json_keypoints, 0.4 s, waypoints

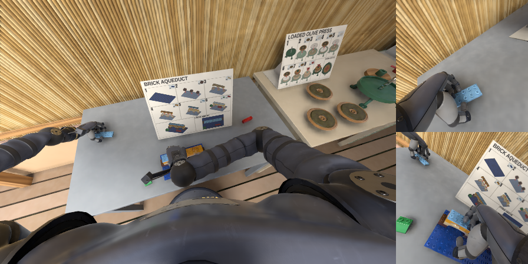R 309 76 811, 0 13 -99, 99 14 2, 24, tips 16 19 106, 16 72 109, 6 44 74, -10 40 66, -21 39 59. L 533 452 748, -2 -24 -97, -100 8 0, 16, tips 17 -25 107, 17 -67 108, 6 -45 65, -10 -42 58, -22 -41 52. Base. Head -8 60. Camera 116 -9 1386, 50 -7 -87, -14 -99 0
{"right": {"points": [308.7, 60.7, 930.0, 287.4, 73.4, 810.5, 330.8, 79.6, 811.5], "thumb": [16.1, 19.0, 106.4], "index": [16.4, 72.1, 108.8], "middle": [6.2, 43.7, 73.9], "ring": [-9.7, 40.4, 65.8], "little": [-21.2, 39.0, 59.4]}, "left": {"points": [535.1, 480.8, 864.9, 514.9, 453.6, 748.4, 550.7, 450.7, 748.4], "thumb": [17.5, -24.9, 106.9], "index": [17.4, -66.9, 108.3], "middle": [6.5, -44.8, 64.9], "ring": [-10.4, -41.8, 57.6], "little": [-21.8, -41.3, 52.4]}, "base": [0.0, 0.0, 0.000], "head": [-0.139, 1.047]}

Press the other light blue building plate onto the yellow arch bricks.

{"right": {"points": [324.0, 31.6, 964.1, 297.1, 45.4, 845.4, 345.1, 52.8, 845.4], "thumb": [16.1, 17.0, 106.4], "index": [15.9, 77.5, 108.2], "middle": [6.2, 43.7, 74.0], "ring": [-9.7, 40.6, 65.3], "little": [-21.0, 39.0, 59.3]}, "left": {"points": [518.8, 439.7, 906.6, 507.1, 411.5, 790.1, 527.6, 410.7, 790.1], "thumb": [17.1, -28.1, 105.0], "index": [18.2, -61.1, 106.2], "ring": [-10.6, -42.1, 57.6], "little": [-21.1, -40.5, 52.8]}, "head": [-0.139, 1.046]}
